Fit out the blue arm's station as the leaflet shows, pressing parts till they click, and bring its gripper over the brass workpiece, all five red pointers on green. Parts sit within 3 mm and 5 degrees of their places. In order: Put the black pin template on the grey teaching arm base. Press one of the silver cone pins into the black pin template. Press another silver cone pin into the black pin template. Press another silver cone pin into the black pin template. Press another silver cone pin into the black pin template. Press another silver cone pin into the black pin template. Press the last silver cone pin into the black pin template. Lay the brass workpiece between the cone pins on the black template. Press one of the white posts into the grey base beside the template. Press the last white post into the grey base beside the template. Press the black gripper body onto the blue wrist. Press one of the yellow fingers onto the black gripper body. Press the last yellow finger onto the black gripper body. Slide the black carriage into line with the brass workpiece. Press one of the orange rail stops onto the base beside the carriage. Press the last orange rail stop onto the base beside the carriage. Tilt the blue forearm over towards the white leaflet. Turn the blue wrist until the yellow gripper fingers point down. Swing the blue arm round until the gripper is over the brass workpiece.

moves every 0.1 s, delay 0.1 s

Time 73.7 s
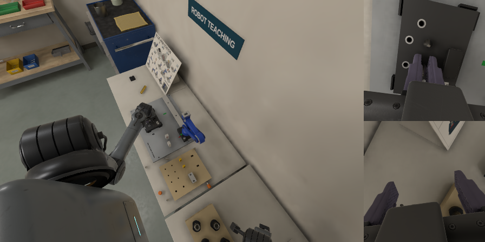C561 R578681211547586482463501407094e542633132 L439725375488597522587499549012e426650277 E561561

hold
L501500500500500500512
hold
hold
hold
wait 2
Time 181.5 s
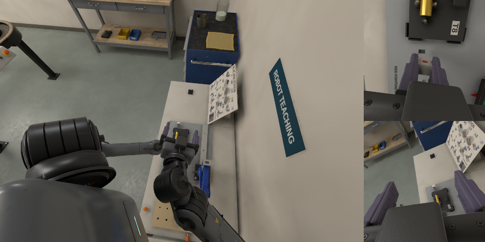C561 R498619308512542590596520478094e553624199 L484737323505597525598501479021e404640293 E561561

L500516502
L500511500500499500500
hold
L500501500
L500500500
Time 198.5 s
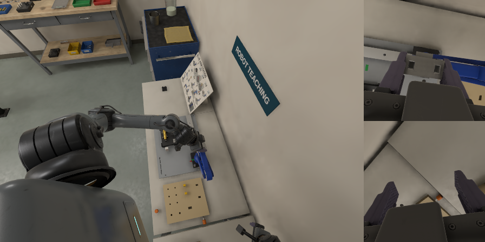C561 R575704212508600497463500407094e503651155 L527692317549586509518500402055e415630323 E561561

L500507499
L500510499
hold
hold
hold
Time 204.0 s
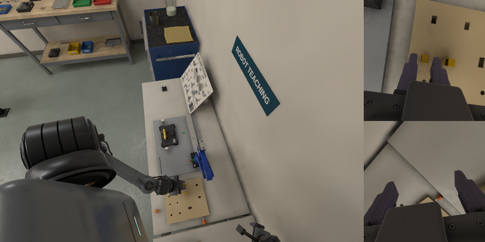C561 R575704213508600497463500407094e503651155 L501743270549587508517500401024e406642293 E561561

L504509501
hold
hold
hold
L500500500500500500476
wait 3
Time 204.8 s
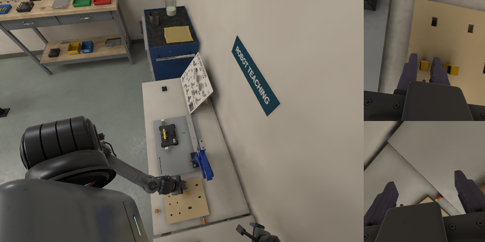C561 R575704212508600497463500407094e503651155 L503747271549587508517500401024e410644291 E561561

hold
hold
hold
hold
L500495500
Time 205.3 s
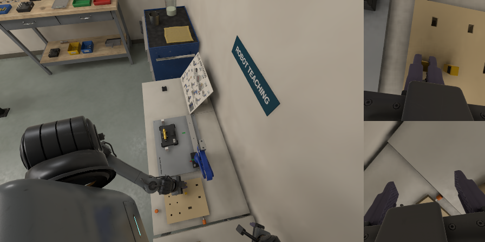C561 R575704212508600497463500407094e503651155 L503747271549587508517500401011e410644291 E561561

L500486500
L499474505
L498461512
L497455521
L496455527
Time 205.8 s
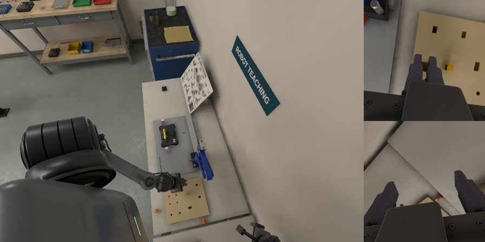C561 R575704212508600497463500407094e503651155 L502733274549587508517500401011e405640296 E561561

L497457530e485477532
L498457531500499500500e488475533
L499457531
L501456530
L505455528
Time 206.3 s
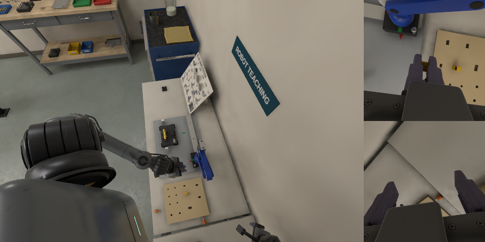C561 R575704212508600497463500407094e503651155 L501709291549587509518500402011e396627313 E561561

L508455526
L511454523
L514454521
L518454519
L522455517
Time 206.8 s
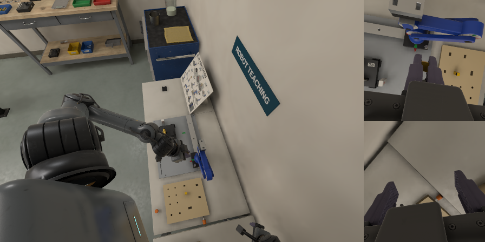C561 R575704213508600497463500407094e503651155 L507683304549587509517500402011e398615328 E561561

L528461517500499501500
L536469517
L539487514500499501500e552514510
L535514509e533514500
L524527505
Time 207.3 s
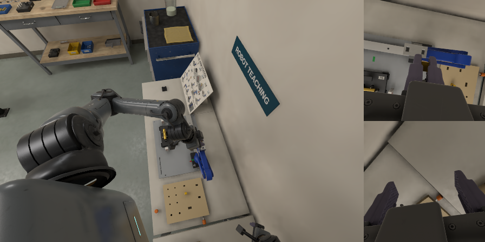C561 R575704213509600497463500407094e503651155 L524669312548587510519500402011e421620336 E561561

L510525501
L502516500
hold
hold
hold
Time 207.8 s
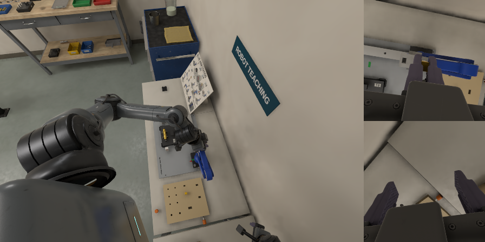C561 R575704212508600497463500407094e503651155 L528678313548587509519500402011e423624333 E561561

L501503499
L501505498
L500505498
L500504499
L500504500
L500504500
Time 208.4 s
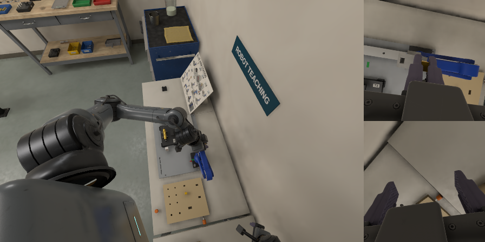C561 R575704212508600497463500407094e503651155 L528680312548587509519500402011e422625332 E561561

L500504500
L500506499
hold
hold
hold
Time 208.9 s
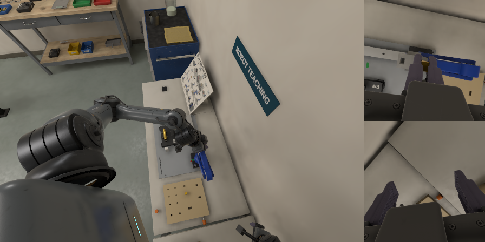C561 R575704213508600497463500407094e503651155 L528681312549587510519500402011e421625332 E561561

L501505500
L502503500
hold
L501503500
hold
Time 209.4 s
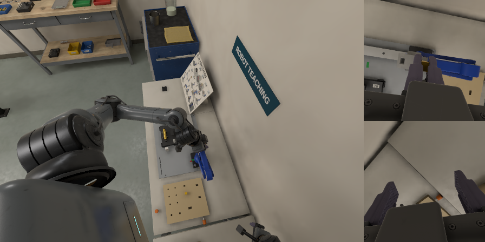C561 R575704213508600497463500407094e503651155 L528681312548587509519500402011e422625332 E561561

L500503500
L500503499
hold
hold
L501503498499500500500
L502503499
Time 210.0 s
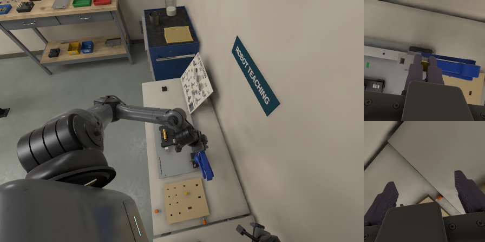C561 R575704213508600497463500407094e503651155 L528681312549587510519500402011e422625332 E561561

hold
hold
L501503499
L500503499
hold
L501503498
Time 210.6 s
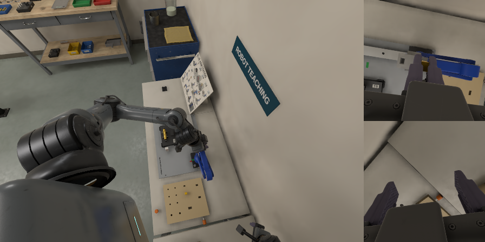C561 R575704213508600497463500407094e503651155 L528681312549587509519500402011e422625332 E561561

L502503498
L503503499
hold
L502503500
hold
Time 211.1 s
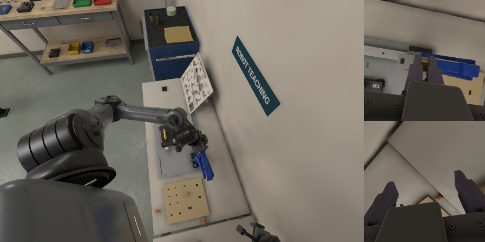C561 R575704213508600497463500407094e503651155 L528681312548587509519500402011e422625332 E561561

L501503501
L500503500
hold
hold
hold
L500502500
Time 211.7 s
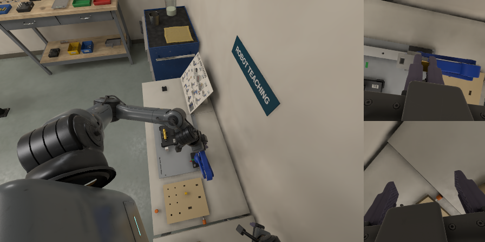C561 R575704213508600497463500407094e503651155 L528681313548587509519500402011e421625332 E561561

L501503499
L501504499
L501505500
L501507500
L501509500
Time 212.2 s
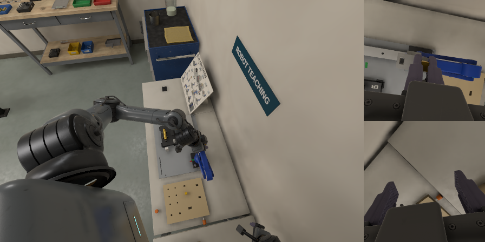C561 R575704213508600497463500407094e503651155 L528682312549587509519499402011e421625332 E561561

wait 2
L501507499
L501505499
L501503499
L501501499
hold
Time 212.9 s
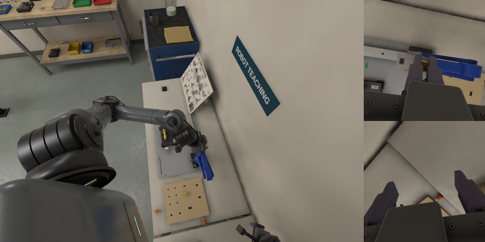C561 R575704213508600497463500407094e503651155 L528682313549587509519500402011e420625332 E561561

hold
L500500500500500500500
hold
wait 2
L500500500500500500513
hold
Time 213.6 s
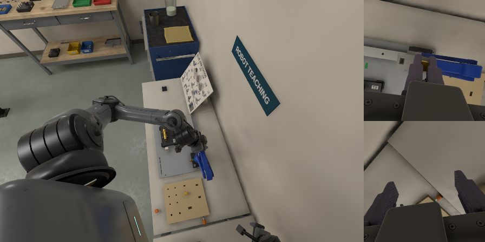C561 R575704212508600497463500407094e503651155 L528683313549587509519500402011e420625332 E561561

hold
hold
hold
hold
L500500500
L496492499500500501500
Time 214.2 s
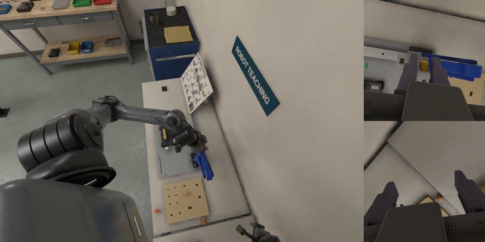C561 R575704212508600497463500407094e503651155 L528682313549587509519500402024e420624332 E561561

L490482497
L487481495503505501500
L487488492506512503500
L490495489508516503500
L491500487508516503500
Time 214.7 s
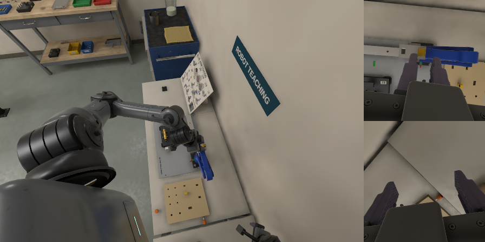C561 R575704213508600497463500407094e503651155 L523675310548587509507507400024e420621335 E561561

L490504485508516504500
L492506484509517503500
L493508484508517503500
L492509485508516503500
L493509486508516503500
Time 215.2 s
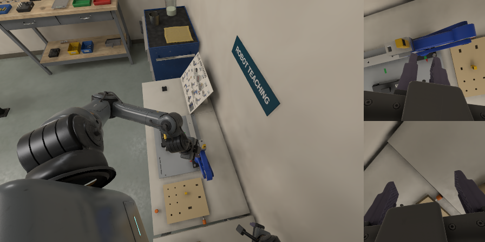C561 R575704212508600497463500407094e503651155 L518678301545589508475522406024e420621335 E561561

L493510485508517503500
L494510486508517503500
L494510486507516503500
L495511486507516503500
L494511486508517503500
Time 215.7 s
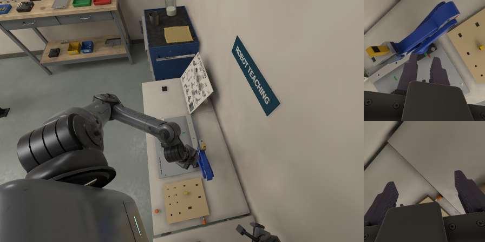C561 R575704212508600497463500407094e503651155 L515684294543590508446532422024e420622334 E561561

L494511487508517503500
L494512487507517503500
L495512487507517503500
L495512487507517503500
L495512487507517503500
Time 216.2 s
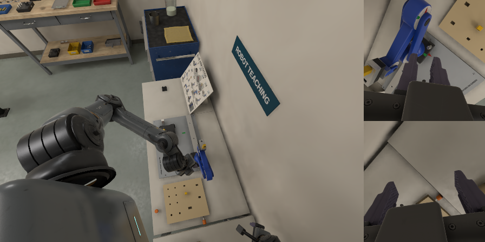C561 R575704212508600497463500407094e503651155 L511690286540591508422538450024e421623333 E561561

L495512488507517503500
L495512488506517502500
L496513487506517502500
L495513488507517503500
L496513488507517503500
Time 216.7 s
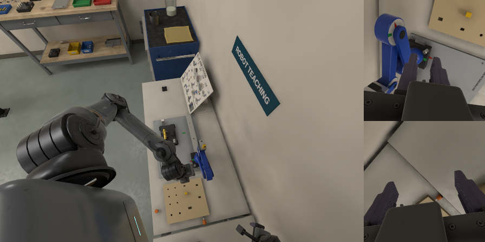C561 R575704213508600497463500407094e503651155 L509697280538592507410538479024e425623334 E561561

L496513488506517503500
L496514488506517503500
L496514488506518502500
L496514489506518502500
L496514490506517503500
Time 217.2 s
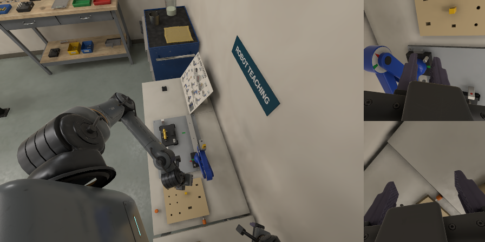C561 R575704212508600497463500407094e503651155 L506705273535594507407533518024e433624335 E561561

L496515489506517503500
L496515489505517503500
L496515490505517503500
L496515491506518502500
L497515491506518502500
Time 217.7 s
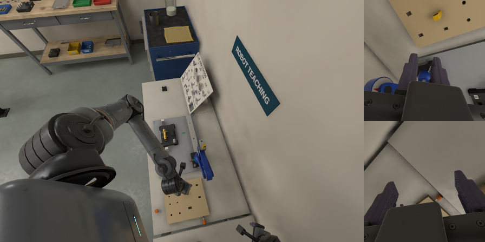C561 R575704213508600497463500407094e503651155 L504713267532595506417524551024e442626334 E561561

L497515491505517503500
L496516491505517503500
L497516492505518503500
L497517493505518503500
L497517493505518503500
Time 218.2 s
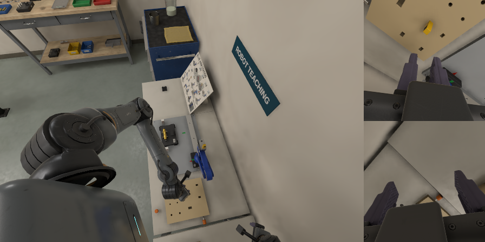C561 R575704212508600497463500407094e504651155 L503721263529595506436515575024e451628332 E561561

L497517493505518502500
L498517495504517502500
L499517496504517503500
L499518497505518503500e520501492
L499518498504518502500
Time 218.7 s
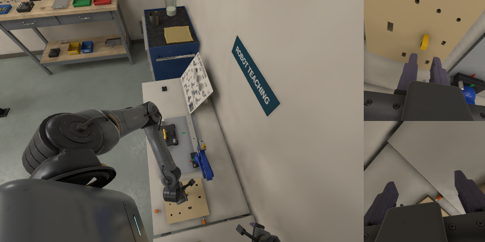C561 R575704213508600497463500407094e503651155 L502732259526596505468504595024e461629328 E561561

L499511499503512502500
L499504500
hold
hold
L504514501500498499500
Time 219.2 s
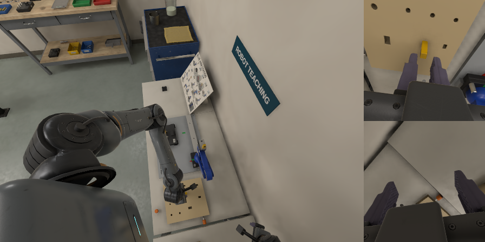C561 R575704212508600497463500407094e503651155 L501736259525597505482500598024e466629325 E561561

L508528501499497499500
L508528500
L506520501500499500500
L502510501
hold
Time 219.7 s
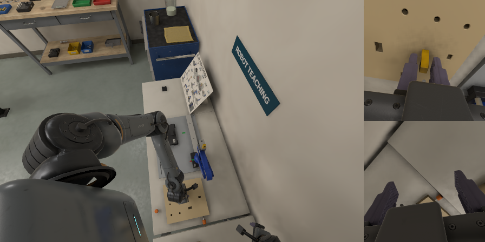C561 R575704212508600497463500407094e503651155 L505747260525597505478500598024e468633320 E561561

hold
hold
L501500500500500500476
hold
hold
hold
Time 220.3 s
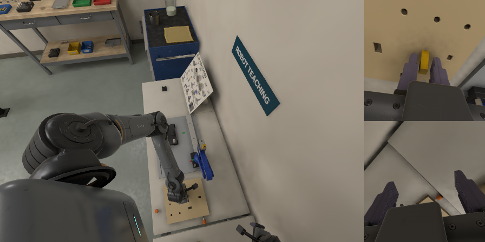C561 R575704212508600497463500407094e503651155 L505747260525597505478500598024e469633319 E561561

hold
hold
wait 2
L500498500
L500490500
L500480501
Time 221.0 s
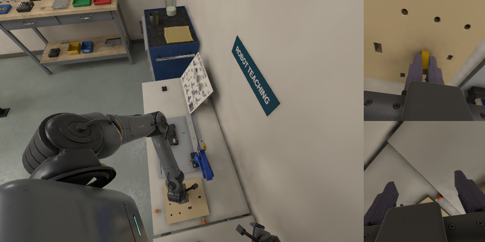C561 R575704212508600497463500407094e503651155 L505747260525597505478500598011e469633319 E561561

L499467503
L499457506
L499453512
L499453516
L498454520500501500500
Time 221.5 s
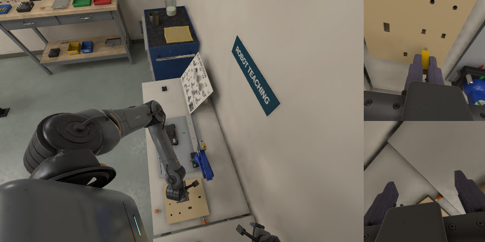C561 R575704212508600497463500407094e503651155 L504728262525597505479501598011e464626330 E561561

L498456524
L499458527
L499460529
L500461531
L501462534
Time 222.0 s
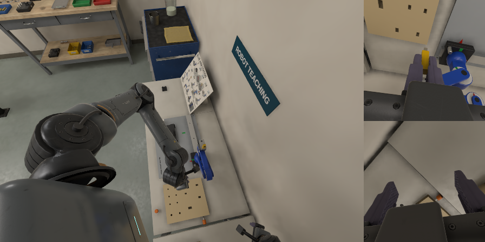C561 R575704212508600497463500407094e503651155 L503704275526596504480501598011e453615342 E561561

L502464536
L503466537501501501500
L505468538
L508470538
L511472540e483469512
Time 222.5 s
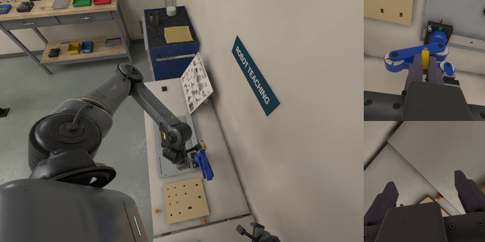C561 R575704212508600497463500407094e503651155 L505684295526597505480500598011e445599352 E561561

L515476541e486473509
L522482540e492481506
L528489536e501489504
L536498530
L538508521500501500500
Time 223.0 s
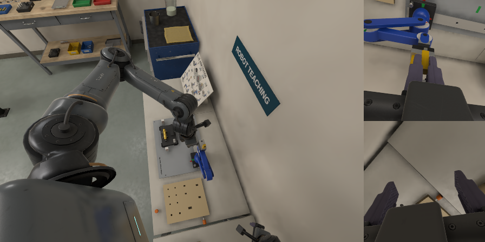C561 R575704213508600497463500407094e503651155 L513673314525597505481500598011e440587356 E561561

L524514511
L508515503
L499511500
hold
hold
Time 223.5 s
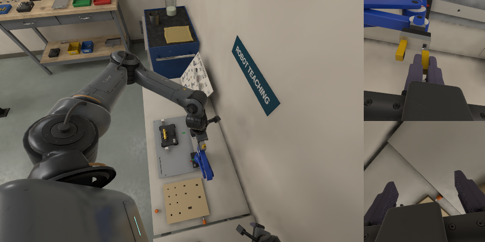C561 R575704212508600497463500407094e504651155 L526678322525597505481500598011e447591355 E561561

hold
L500502499
L500505499
L500505499
L500504499500500499500
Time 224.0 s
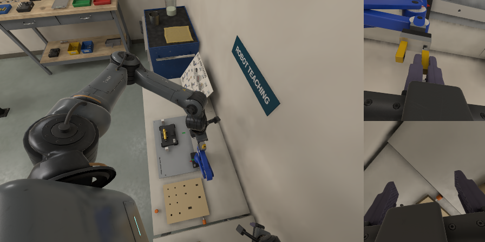C561 R575704212508600497463500407094e503651155 L526679322525597505481500598011e447591354 E561561

L500505500
L500505500
L500503500
hold
hold
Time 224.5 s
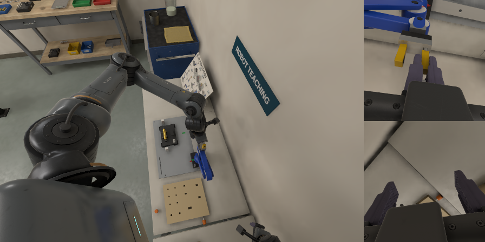C561 R575704213508600497463500407094e503651155 L526681322526596505481500598011e446592354 E561561

hold
L499505500
L500509500
L500509499
L500509499
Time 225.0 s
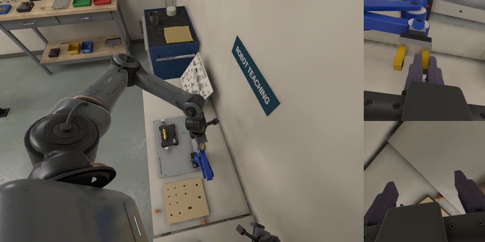C561 R575704213508600497463500407094e503651155 L526683322526596505481500598011e446593354 E561561

hold
hold
L499507498
L499504498
L500503498
L500501498
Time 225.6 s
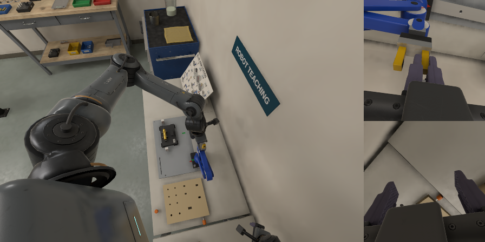C561 R575704213508600497463500407094e503651155 L526683322526596505481500598011e446593354 E561561

hold
hold
L500500500
hold
hold
hold
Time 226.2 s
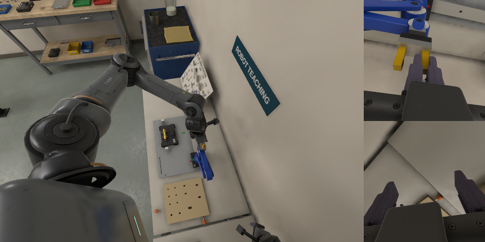C561 R575704212508600497463500407094e503651155 L526683322526596505481500598011e446593354 E561561

L500500500500500500513
hold
hold
hold
hold
hold
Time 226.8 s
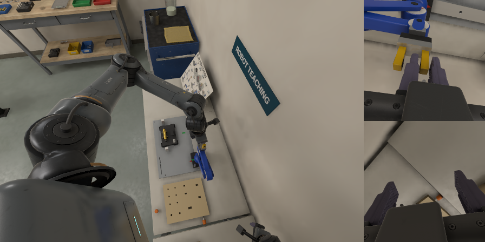C561 R575704212508600497463500407094e503651155 L526683322526597504481500598024e446593354 E561561

hold
L497490499
L493479498
L491480498500494499500
L489489498499486498500
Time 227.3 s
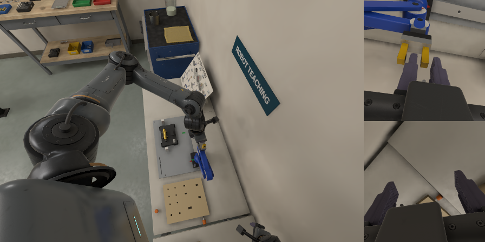C561 R575704213508600497463500407094e503651155 L524677321526596505480500598024e445591355 E561561

L487495497498482498500
L487496497498481498500
L488497496498481497500
L487498495498482497500
L487499495498482497500
